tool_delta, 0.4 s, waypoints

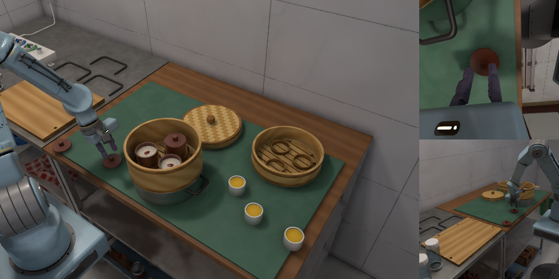R -350 801 813, 26 95 -18, -58 0 -82, 29. Camera 865, -2 68 73, 100 3 0

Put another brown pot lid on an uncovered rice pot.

R493497522
